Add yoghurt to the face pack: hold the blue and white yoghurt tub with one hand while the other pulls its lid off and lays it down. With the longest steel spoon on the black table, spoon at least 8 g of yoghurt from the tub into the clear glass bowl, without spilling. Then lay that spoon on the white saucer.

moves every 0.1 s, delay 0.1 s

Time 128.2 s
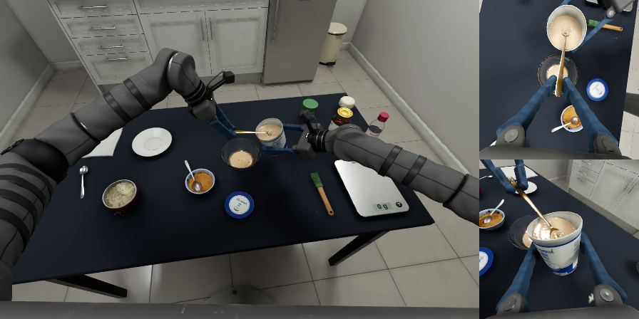C553 R525641380431550552546475585081e624593284 L493627373547588507516500401011e402586313

L499504499501500493500
L499504500501500491500
L498506499502500490500
L498504500502500490500
L497504499502500489500
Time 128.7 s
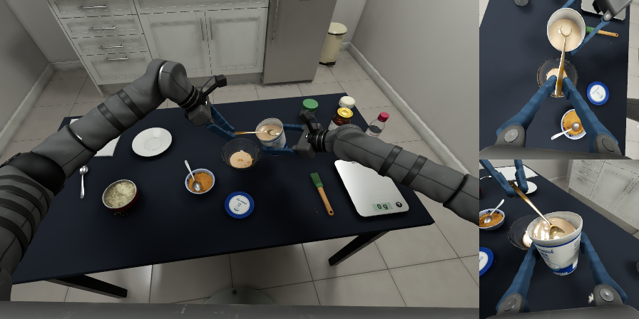C553 R525641380431550552546475585081e624593284 L493629373557582509516500401011e399591309

L493502499502500489500
L486500498502499488500
L478498497502499491500
L471498495501500494500
L466499494
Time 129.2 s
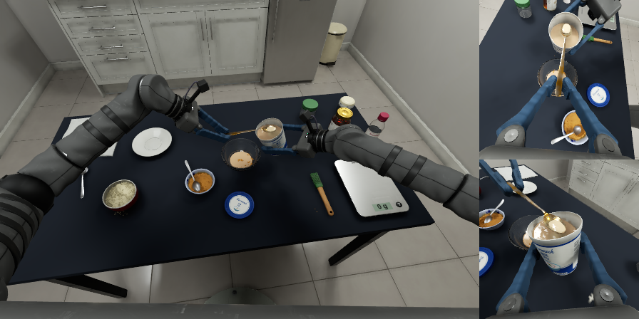C553 R525641380431550552546475585081e624593284 L488629372568572512517500401011e393597301

L463499494
L463500493499500502500e479494486
L464501494499500505500
L470500495497500512500
L478497496496501519500
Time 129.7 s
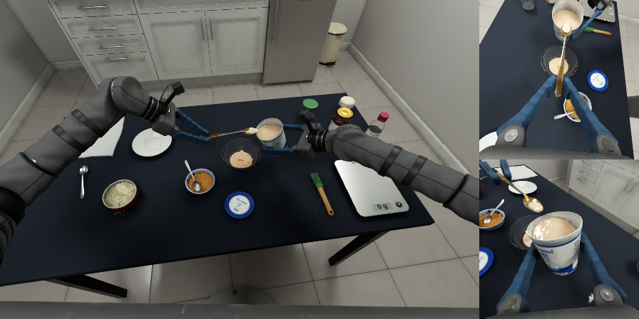C553 R525641380431550552546475585081e624593284 L472630369567573511516500401011e383596294

L490491498495500525500
L500486500495500529500
L507482501495500530500
L510479502495500531500
L510478502495500530500
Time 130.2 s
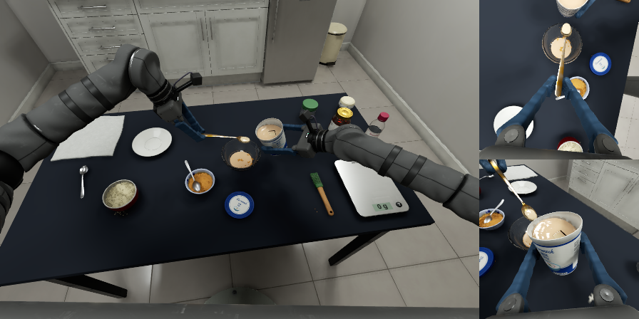C553 R525641380431550552546475585081e624593284 L470625369535593505516500401011e386581306

L510479502496500528500
L508483502497500522500
L505488501498500516500
L502493500
hold
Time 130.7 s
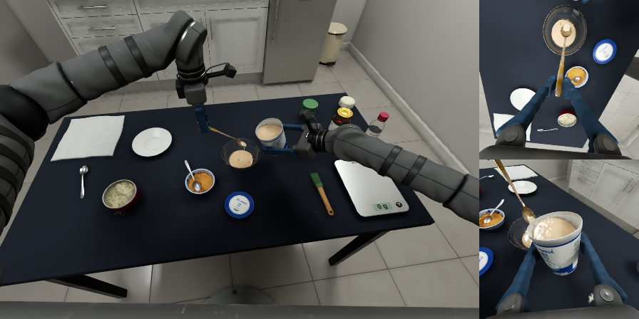C553 R525641380431550552546475585081e624593284 L473618369502600500516500401011e403562321

L498499500501500497500
L496500499501500491500
L492501498502500482500e466529479
R500499500 L488502498504500474500
L488504498505500469500
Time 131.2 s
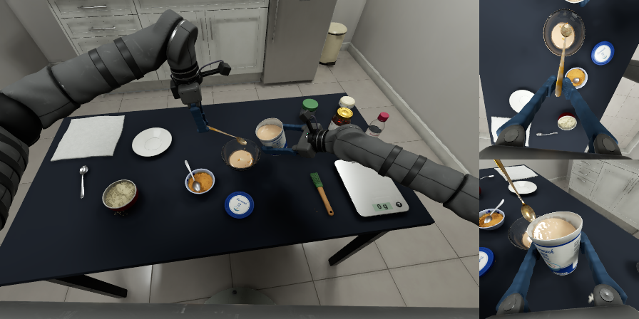C553 R525641380431550552546475585081e624593284 L472617369513599502516500401011e400564319

L491505499505500469500
L495505500504500474500
L498505500504500481500
L500503500502499489500
hold
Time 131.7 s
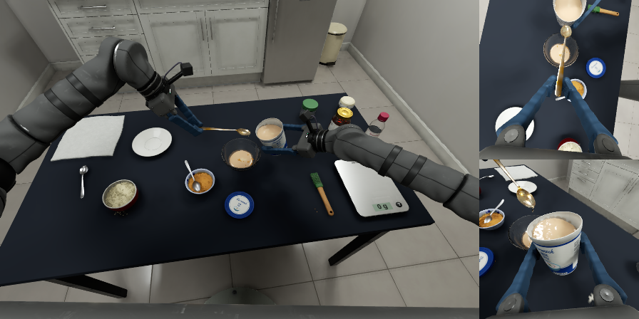C553 R525641380431550552546475585081e624593284 L469620369549587508516500401011e384581304

hold
hold
hold
hold
hold
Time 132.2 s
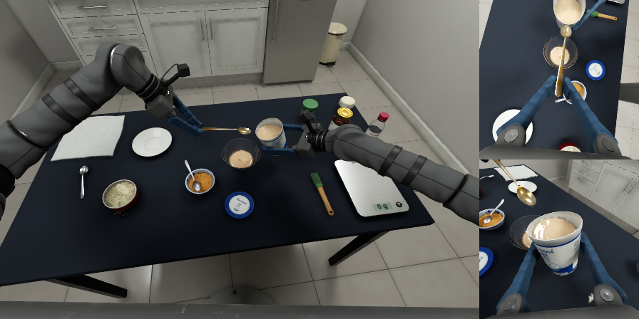C553 R525641380431550552546475585081e624593284 L469620369551586508517500401011e383583302

hold
hold
hold
hold
hold
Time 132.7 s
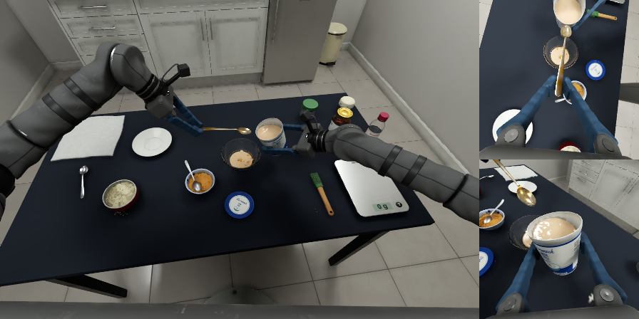C553 R525641380431550552546475585081e624593284 L469620369551586508517500401011e383583302

hold
hold
hold
hold
hold
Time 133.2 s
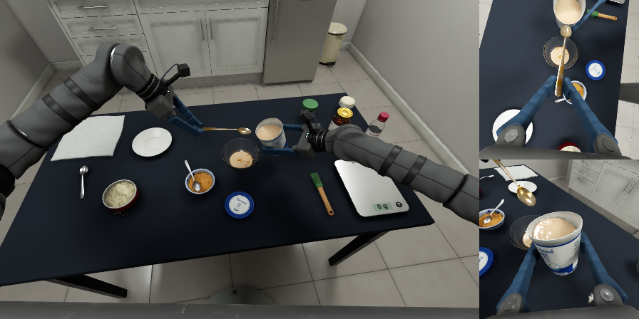C553 R525641380431550552546475585081e624593284 L469620369551586508517500401011e383583302

hold
hold
hold
hold
hold
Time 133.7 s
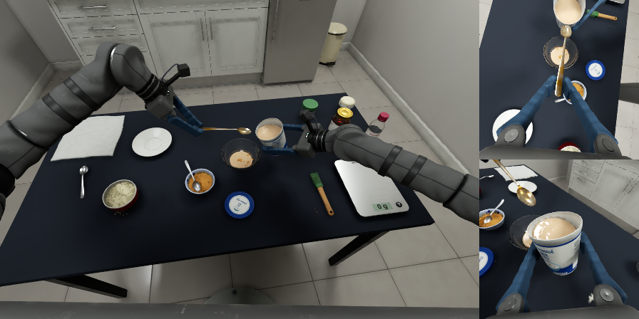C553 R525641380431550552546475585081e624593284 L469620369551586508517500401011e383583302

hold
hold
hold
L505500501
L512501502501501499500
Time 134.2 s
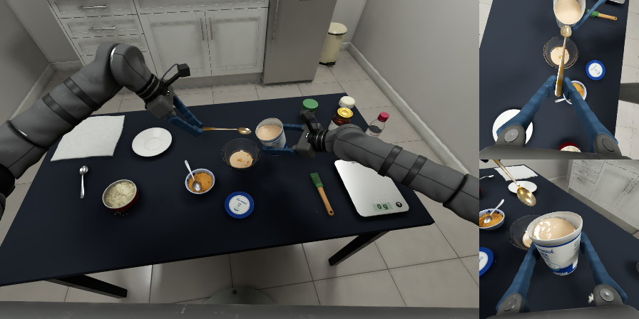C553 R525641380431550552546475585081e624593284 L469620369551586508517500401011e383583302

L525503504
L534504506501500498500
L540505507
L540506507500500500500
L536508505500500501500e529507515
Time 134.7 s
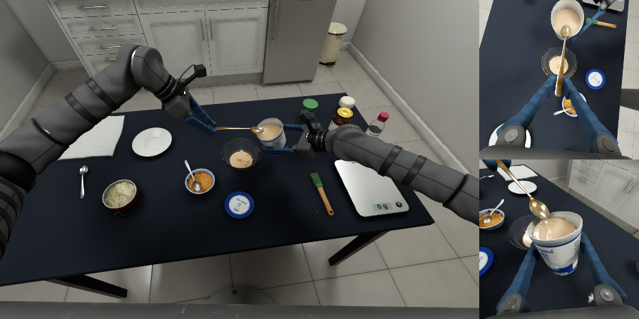C553 R525641380431550552546475585081e624593284 L481621371552585508516500401011e389585306

L530510504500500502500
L523512503500500502500
L517513502
L511511502500500501500
L506508501
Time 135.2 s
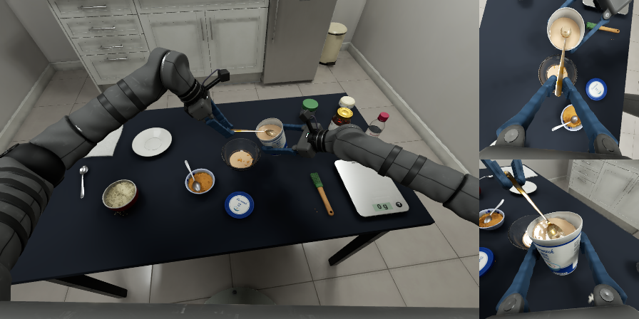C553 R525641380431550552546475585081e624593284 L492626373550586508516500401011e400587311

L502504501500499499500
L501503500501500498500
L500503500501500495500
L499503499501500493500
L499504500501500491500
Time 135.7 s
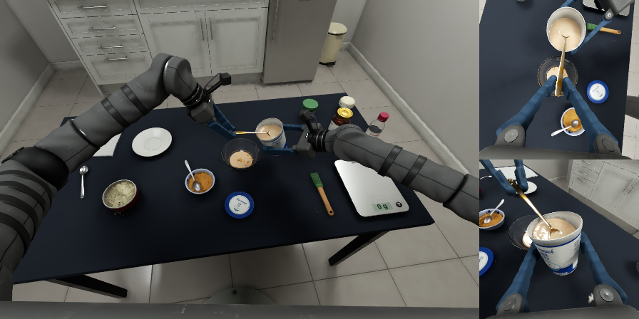C553 R525641380431550552546475585081e624593284 L494628373552585509516500401011e401589311

L498505499502500490500
L498504500502500489500
L496504499502500489500
L492501499502500488500
L486500498502500489500
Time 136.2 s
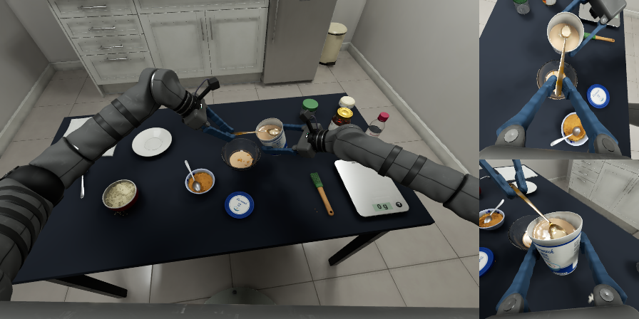C553 R525641380431550552546475585081e624593284 L493630373564576510516500401011e397596305

L477498496502500491500
L471499495
L465499494500500497500
L463500494e478498483
L463500493499500502500e479494486
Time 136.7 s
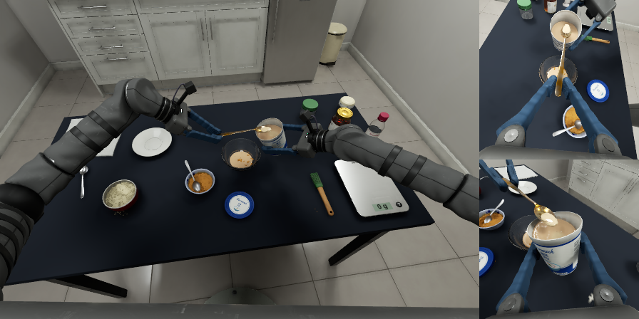C553 R525641380431550552546475585081e624593284 L481629371571569512516500401011e389599296

L465500494499500506500e482489492
L471499495498500513500e487480504
L479497497497500520500
L491491498495500525500
L501486500495500528500
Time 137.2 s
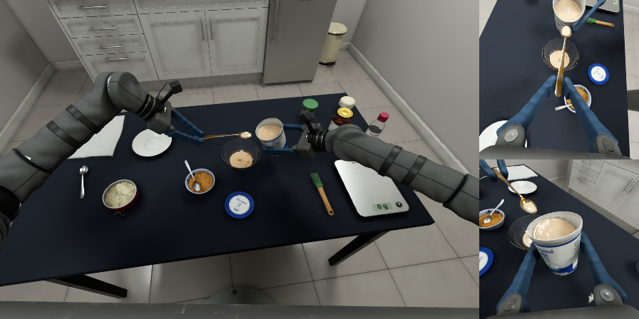C553 R525641380431550552546475585081e624593284 L469629369557582510516500401011e382590297

L507482501495500530500
L510480502495500530500
L510478502495500530500
L509479502495500528500
L507483502497500522500
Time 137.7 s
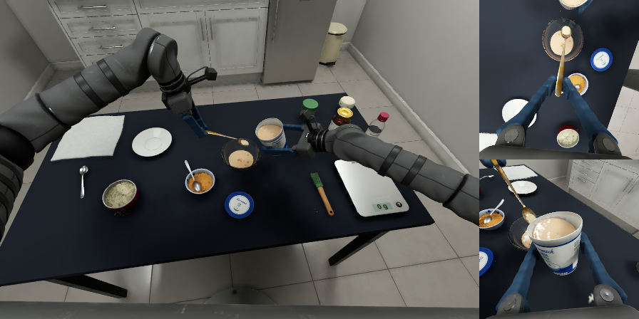C553 R525641380431550552546475585081e624593284 L472621369517599502516500401011e397570316

L505488501498500516500
hold
L501497500
L498499500500500497500
L495500499501500491500
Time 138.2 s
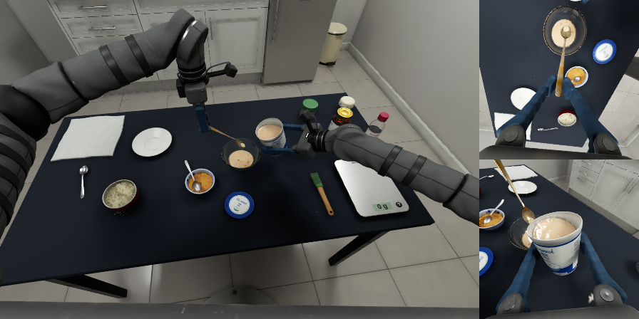C553 R525641380431550552546475585081e624593284 L473617370503600501516500401011e404562321

L492501498503500482500e467529478
L489502498504500474500
L489504498505500469500
L490505499505500468500
L495505499504500474500
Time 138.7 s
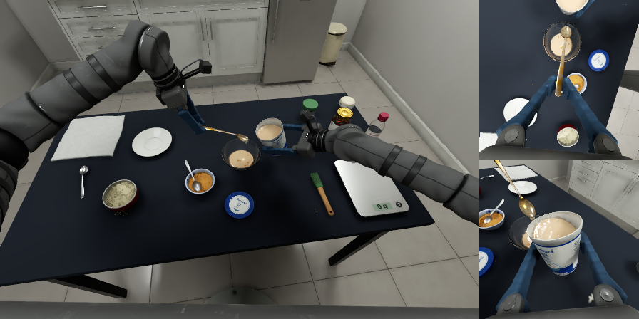C553 R525641380431550552546475585081e624593284 L470618369533594505516500401011e391574312

L498504500503500481500
L500502500502500489500
hold
L500500500
hold
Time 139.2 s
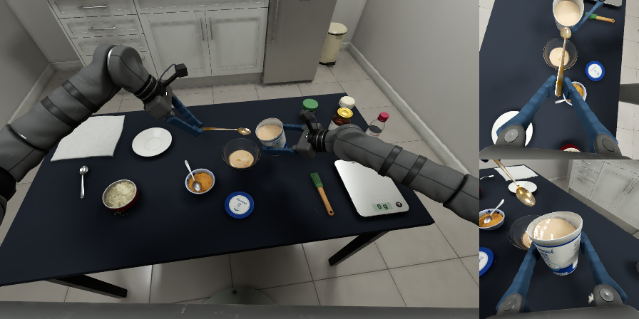C553 R525641380431550552546475585081e624593284 L469620369553584508516500401011e383585301

hold
hold
hold
L500500500
hold
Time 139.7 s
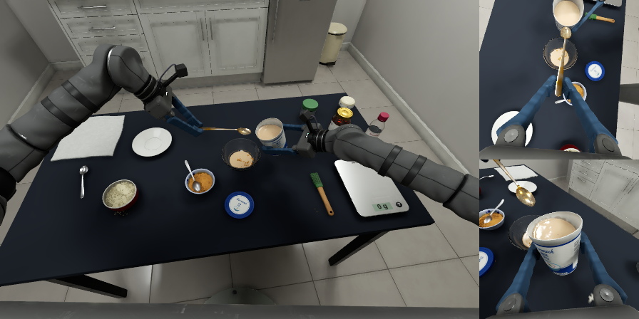C553 R525641380431550552546475585081e624593284 L469620369553584508516500401011e383585301

hold
hold
L500500500
hold
hold
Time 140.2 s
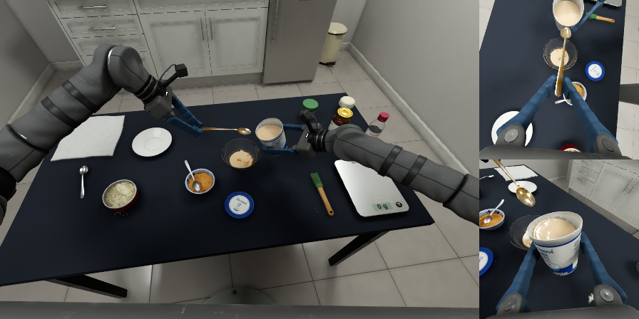C553 R525641380431550552546475585081e624593284 L469620369553584508516500401011e383585301

hold
hold
hold
hold
hold
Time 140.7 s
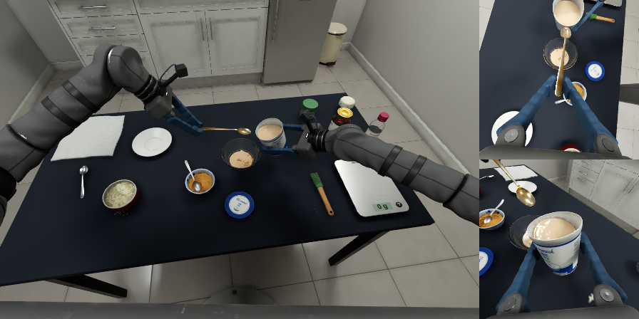C553 R525641380431550552546475585081e624593284 L469620369553584508516500401011e383585301

hold
hold
hold
hold
hold
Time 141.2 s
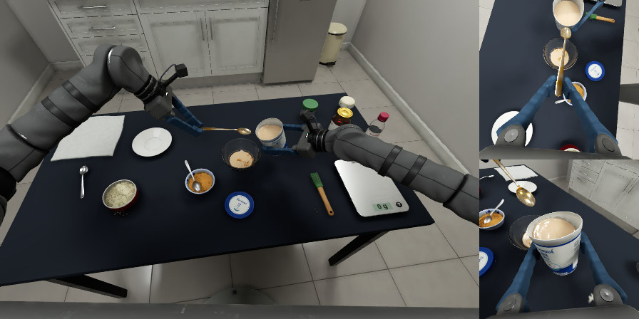C553 R525641380431550552546475585081e624593284 L469620369553584508516500401011e383585301

hold
hold
hold
L506500501
L513501502500500499500
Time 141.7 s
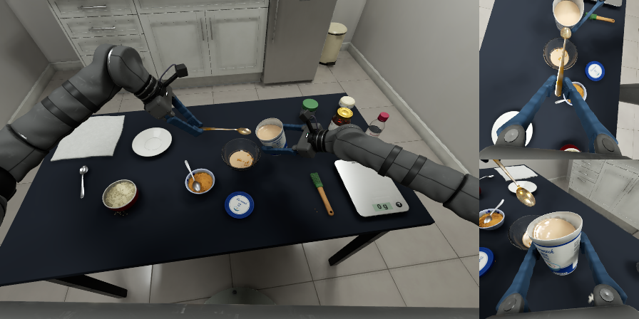C553 R525641380431550552546475585081e624593284 L469620369553584508516500401011e383585301

L525503504501500498500
L534504505501500497500
L540506506
L541507507e530511515
L536508506500499501500
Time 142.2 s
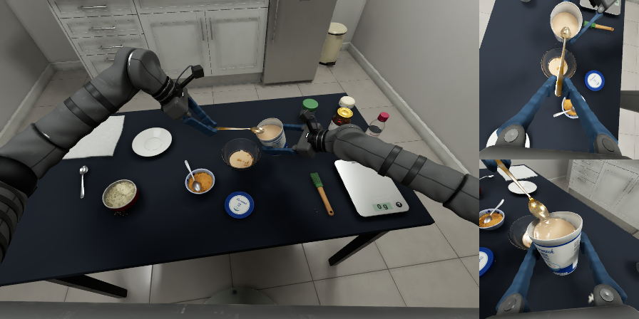C553 R525641380431550552546475585081e624593284 L481621371555583509516500401011e389587305

L530510505500499502500
L522512503
L517513502500500501500
L510511502500500501500
L506508501
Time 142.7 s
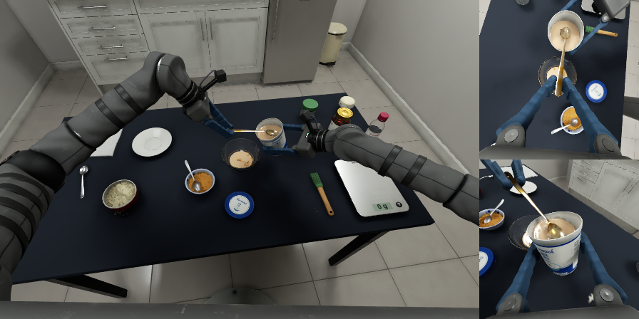C553 R525641380431550552546475585081e624593284 L492626373554584509516500401011e399590310

L502504500501500499500
L501503500501500497500
L500503500501500495500
L499504500501500493500
L498505500501500491500
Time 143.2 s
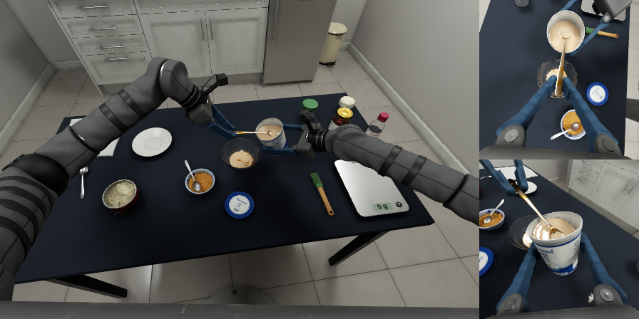C553 R525641380431550552546475585081e624593284 L494628373556582509516500401011e400592309

L498504500502500490500
L498504499502500489500
L496503499502500488500
L491501498502500488500
L485499498502500489500
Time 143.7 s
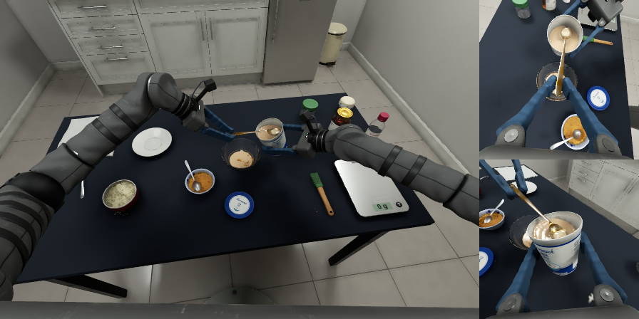C553 R525641380431550552546475585081e624593284 L492630373568572511516500401011e397598303

L477498496502500492500
L470498495501500495500
L465499494e479500482
L463500494
L464501493499500502500
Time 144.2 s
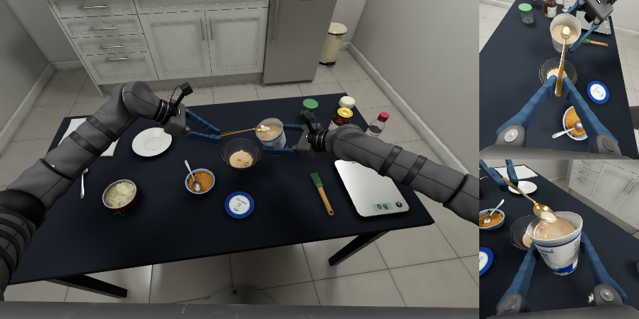C553 R525641380431550552546475585081e624593284 L481629371574566512516500401011e389601294

L465500494499500506500
L472499495497500514500
L480497497496501520500
L492491499495501526500
L501486500495500528500
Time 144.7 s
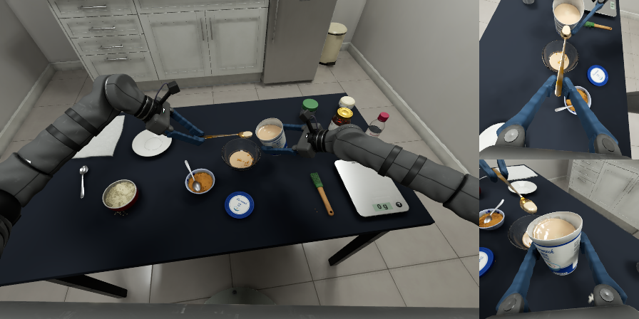C553 R525641380431550552546475585081e624593284 L469629369563577510516500401011e382595293

L507481501495500530500
L509479502496500530500
L509479503496500529500
L509480502496500527500
L508484501496500522500
